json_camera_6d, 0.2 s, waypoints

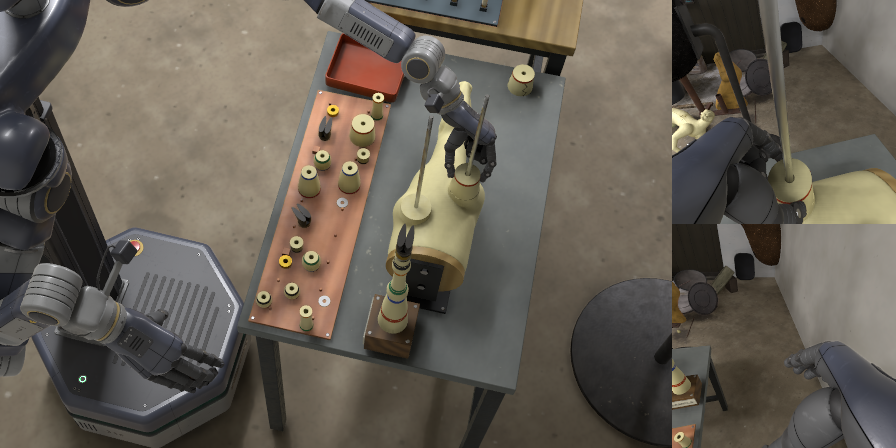R -220 173 1498, 33 10 94, 72 62 -32, 96, tips 15 -12 123, 21 106 124, 4 106 125, -13 107 122, -28 104 102. L 248 -95 1886, -9 85 52, -99 -14 5, 27, tips 15 -18 124, 15 -75 125, 6 -45 63, -10 -42 56, -22 -42 51. Base. Camera 1847, 1 -47 -88
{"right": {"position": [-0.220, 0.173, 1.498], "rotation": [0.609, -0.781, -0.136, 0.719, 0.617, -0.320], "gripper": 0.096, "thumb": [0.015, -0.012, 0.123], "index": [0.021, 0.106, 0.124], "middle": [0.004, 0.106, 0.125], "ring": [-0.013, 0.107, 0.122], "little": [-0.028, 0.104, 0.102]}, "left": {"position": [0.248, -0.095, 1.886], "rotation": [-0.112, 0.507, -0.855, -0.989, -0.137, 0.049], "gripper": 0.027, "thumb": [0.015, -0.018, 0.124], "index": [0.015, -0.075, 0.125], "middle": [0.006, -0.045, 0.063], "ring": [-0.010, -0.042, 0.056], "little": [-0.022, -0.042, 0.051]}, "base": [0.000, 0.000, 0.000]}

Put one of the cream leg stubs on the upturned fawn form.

{"right": {"position": [-0.220, 0.173, 1.498], "rotation": [0.605, -0.786, -0.126, 0.725, 0.609, -0.321], "gripper": 0.096, "thumb": [0.015, -0.012, 0.123], "index": [0.021, 0.106, 0.124], "middle": [0.004, 0.106, 0.125], "ring": [-0.013, 0.107, 0.122], "little": [-0.028, 0.104, 0.102]}, "left": {"position": [0.248, -0.095, 1.887], "rotation": [-0.111, 0.506, -0.855, -0.990, -0.134, 0.050], "gripper": 0.011, "thumb": [0.016, -0.027, 0.123], "index": [0.016, -0.066, 0.124], "middle": [0.006, -0.045, 0.063], "ring": [-0.011, -0.042, 0.056], "little": [-0.021, -0.041, 0.051]}, "base": [0.000, 0.000, 0.000]}
